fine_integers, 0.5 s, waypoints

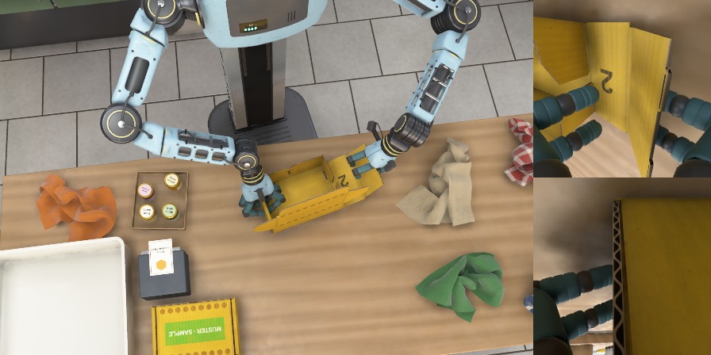R 482 -119 10, 47 9 -88, -10 99 4, 3, tips 19 -10 108, 19 10 108, -19 10 109, -19 -10 108. L 456 159 49, 4 -48 -88, -7 88 -48, 36, tips 18 26 111, 19 -26 111, -19 -26 111, -19 27 111. Base. Camera 863 -200 1411, -32 7 -94, 27 96 -2
48249,-11930,1003,-1166,26419,906,317,1855,-977,10828,1857,960,10810,-1857,957,10851,-1857,-988,10835,45630,15910,4863,-1122,30252,-7673,3624,1838,2631,11059,1857,-2613,11067,-1857,-2638,11068,-1857,2656,11084,0,0,0

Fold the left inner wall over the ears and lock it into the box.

48422,-12009,203,-1127,26057,898,0,1854,-75,10096,1857,-348,9742,-1857,-387,9709,-1857,394,9678,46379,6886,10245,-1083,29119,-11064,3657,1874,2688,11061,1857,-2638,11077,-1857,-2668,11078,-1857,2723,11121,0,3,1
